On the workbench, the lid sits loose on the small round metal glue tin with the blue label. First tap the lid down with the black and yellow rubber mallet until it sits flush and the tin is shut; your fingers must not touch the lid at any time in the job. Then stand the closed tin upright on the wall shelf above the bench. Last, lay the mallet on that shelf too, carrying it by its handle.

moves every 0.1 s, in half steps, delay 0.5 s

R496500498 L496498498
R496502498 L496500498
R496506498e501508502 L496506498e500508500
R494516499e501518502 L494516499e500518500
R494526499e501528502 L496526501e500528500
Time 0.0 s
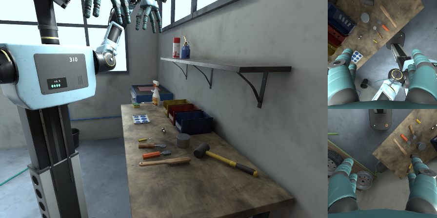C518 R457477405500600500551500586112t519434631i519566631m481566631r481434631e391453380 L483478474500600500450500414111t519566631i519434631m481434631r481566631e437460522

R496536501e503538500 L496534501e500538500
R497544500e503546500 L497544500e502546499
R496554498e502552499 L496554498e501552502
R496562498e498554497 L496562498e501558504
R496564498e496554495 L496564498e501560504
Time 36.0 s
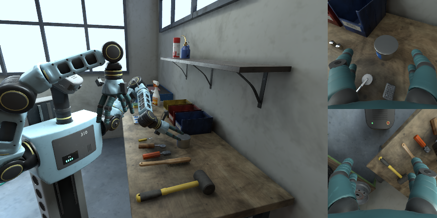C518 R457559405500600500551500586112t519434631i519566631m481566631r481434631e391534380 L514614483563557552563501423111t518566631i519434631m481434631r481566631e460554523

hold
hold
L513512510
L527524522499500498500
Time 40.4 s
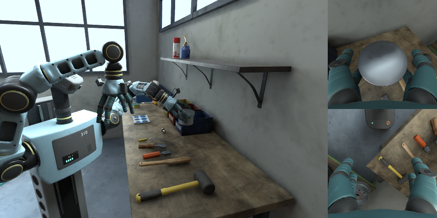C518 R457559405500600500551500586112t519434631i519566631m481566631r481434631e391534380 L531581469581556485482500402111t518566631i519434631m481455636r481545636e444563540

R496488498e503490500 L496486501e497486500
R496480498e503480500 L496478501e497476500
R494470499e501468502 L496468501e497466500
R494460499e501460502 L496458498e500460500
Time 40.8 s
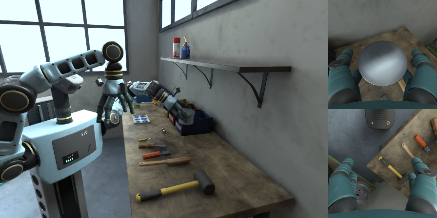C518 R457559405500600500551500586112t519434631i519566631m481566631r481434631e391534380 L531581469581556483480499402111t518566631i519434631m481455636r481545636e444564540

R496450498e503454500 L496448498e502452499
R497442500e504450502 L496440498e502446499
R497436500e507448505 L496434498e500442497
R497432500e508448507 L496432498e500442497
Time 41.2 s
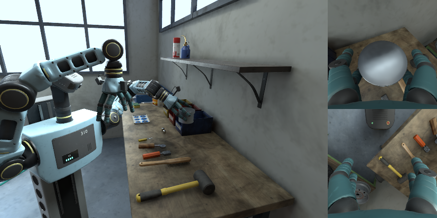C518 R457557405500600500551500586112t519434631i519566631m481566631r481434631e391533380 L531579469581556484481499402111t518566631i519434631m481455636r481545636e443562540

R494438499e505446503 L496436501e500442500
R496440498e504446502 L496438501e500444500
R496442498e503446500 L496440498e500444500
R496446498e503446500 L496442498e500446500
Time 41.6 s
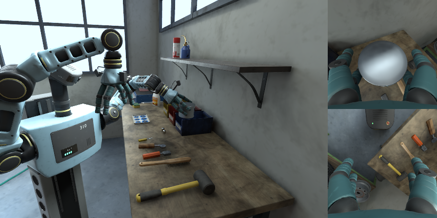C518 R457548405500600500551500586112t519434631i519566631m481566631r481434631e391526380 L531570469581556484481499402111t518566631i519434631m481455636r481545636e443555540

R496446498e501446502 L496442498e502446499
R494448499e500446500 L496444498e501448502
R494444499e501446502 L494442499e500446500
R496446501e503446500 L494444499e500446500
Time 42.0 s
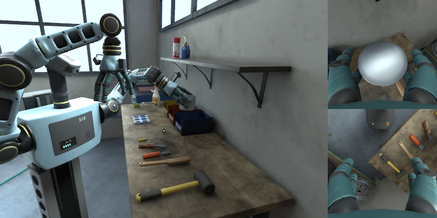C518 R457538405500600500551500586112t519434631i519566631m481566631r481434631e392517381 L531560469581556484481499402111t518566631i519434631m481455636r481545636e443545540

R496442498e504446502 L496440501e500444500
R496444498e503446500 L497442500e500446500
R496444498e503446500 L497442500e502446499
R496444498e503446500 L496442498e502446499
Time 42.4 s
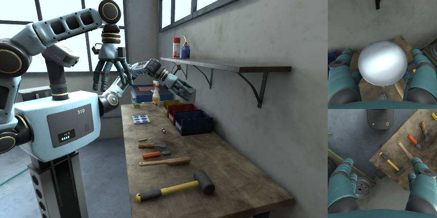C518 R457529405500600500551500586112t519434631i519566631m481566631r481434631e392508381 L531551469581556484481499402111t518566631i519434631m481455636r481545636e443536540

R494444499e501446502 L496442498e500446500
R494446499e501446502 L494444499e500446500
R494448499e501446502 L494444499e500446500
R496444498e504448502 L494442499e500446500
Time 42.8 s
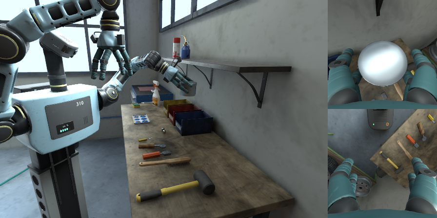C518 R457520405500600500551500586112t519434631i519566631m481566631r481434631e392499381 L531542469581556484481499402111t518566631i519434631m481455636r481545636e443527540

R496446498e504448502 L496442498e502446499
R497446500e503448500 L496444498e503448500
R497446500e503446500 L496444498e503446500
R494442499e503444500 L496440498e500444500
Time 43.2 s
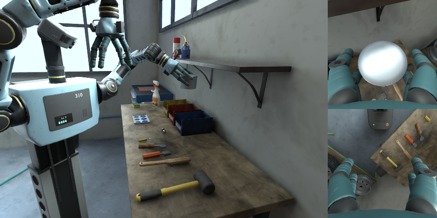C518 R457511405500600500551500586112t519434631i519566631m481566631r481434631e391490381 L531533469581556484481499402111t518566631i519434631m481455636r481545636e443518540

R494442499e501444502 L494440499e500444500
R494444499e501444502 L494440499e500444500
R494444499e501444502 L494440499e500444500
R496444498e503446500 L496442498e500444500
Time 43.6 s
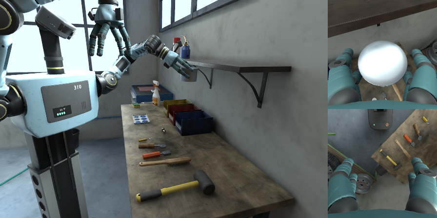C518 R457502405500600500551500586112t519434631i519566631m481566631r481434631e392481381 L531524469581556484481499402111t518566631i519434631m481455636r481545636e443509540

R496444498e503446500 L496444498e500446500
R496442498e504446502 L496442498e500446500
R494444499e501446502 L494442499e500446500
R494444499e501446502 L494442499e500446500
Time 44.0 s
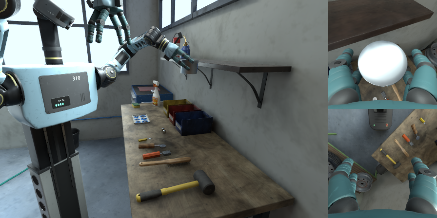C518 R457493405500600500551500586112t519434631i519566631m481566631r481434631e391472381 L531515469581556484481499402111t518566631i519434631m481455636r481545636e443500540

R494450499e499444498 L494446499e501448502
R494456499e496442495 L494454499e501448502
R496466498e498454497 L494462499e501458502
R496476498e499470498 L496474498e501472502
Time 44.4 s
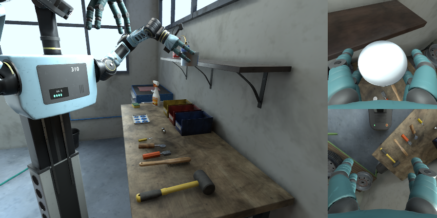C518 R457484405500600500551500586112t519434631i519566631m481566631r481434631e392463381 L531506469581556484481499402111t518566631i519434631m481455636r481545636e443491540

R496486498 L496484498
L497490500
hold
hold
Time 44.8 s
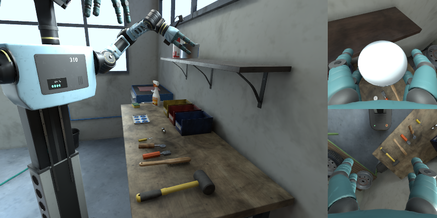C518 R457476405500600500551500586112t519434631i519566631m481566631r481434631e391453380 L531498469581556484481499402111t518566631i519434631m481455636r481545636e443482540

hold
L529496510502502499500
L566498522
R494498499 L596500531
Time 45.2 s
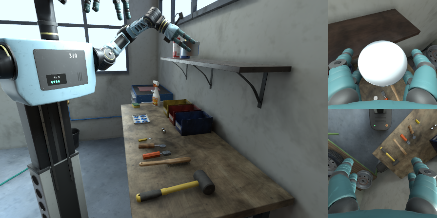C518 R457474405500600500551500586112t519434631i519566631m481566631r481434631e391449380 L531496469581556484481499402111t518566631i519434631m481455636r481545636e443479540

L607502535
L610502536
L608502537
L604502535
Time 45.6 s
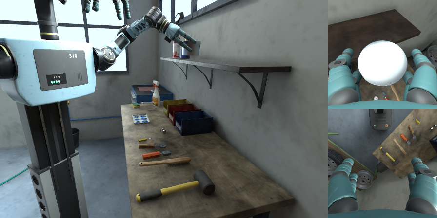C518 R457474405500600500551500586112t519434631i519566631m481566631r481434631e391449380 L533496470581556483480500402111t518566631i519434631m481455636r481545636e444479540

L599502534
L588508530
L571516525
L548526516
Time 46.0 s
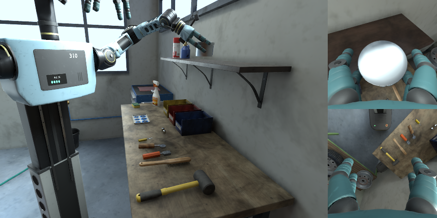C518 R457474405500600500551500586112t519434631i519566631m481566631r481434631e391449380 L551497476581556483479500402111t518566631i519434631m481455636r481545636e451480537

L526532510
L508530504
L498522501
hold
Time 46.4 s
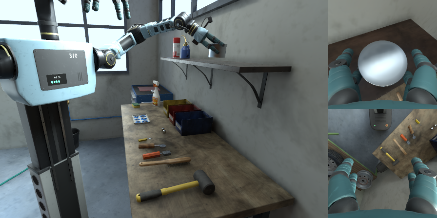C518 R457474405500600500551500586112t519434631i519566631m481566631r481434631e390449380 L568498481581556483479500402111t518566631i519434631m481455636r481545636e458479532

hold
hold
hold
hold
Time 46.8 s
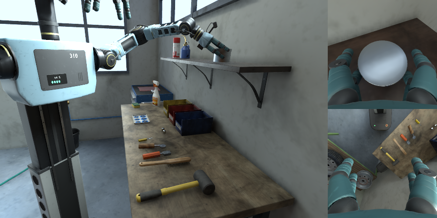C518 R457474405500600500551500586112t519434631i519566631m481566631r481434631e391449380 L573504483581556483480500402111t518566631i519434631m481455636r481545636e462480530

Lm500494500r500504500
Lm500496501r500503501
Lr500502501
L497500500m500495500r500504500
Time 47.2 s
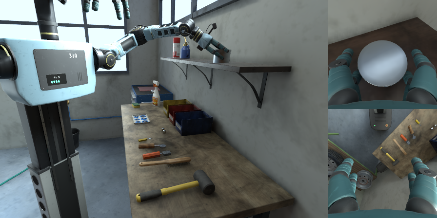C518 R456474405500600500551500586112t519434631i519566631m481566631r481434631e391449380 L573504483581555483480500402111t518566631i519434631m481455636r481545636e462480531

Lm500487497r500513497
L494498499m500483495r500517495
hold
Lm500492497r500509497
